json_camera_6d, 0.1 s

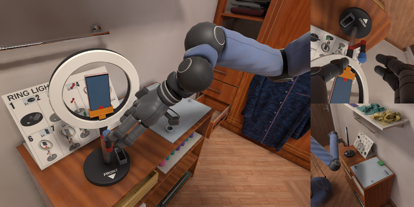R -101 70 514, -70 50 51, -19 56 -81, 62, tips 0 -43 176, 15 41 178, -15 41 178. Base. Camera 617, 7 -83 -56
{"arm": {"position": [-0.101, 0.070, 0.514], "rotation": [0.685, 0.663, 0.302, -0.187, 0.561, -0.806], "gripper": 0.062, "thumb": [0.000, -0.043, 0.176], "index": [0.015, 0.041, 0.178], "middle": [-0.015, 0.041, 0.178]}, "base": [0.000, 0.000, 0.000]}

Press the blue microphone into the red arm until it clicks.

{"arm": {"position": [-0.096, 0.077, 0.513], "rotation": [0.674, 0.632, 0.383, -0.142, 0.619, -0.773], "gripper": 0.096, "thumb": [0.000, -0.060, 0.176], "index": [0.015, 0.058, 0.178], "middle": [-0.015, 0.058, 0.178]}, "base": [0.000, 0.000, 0.000]}
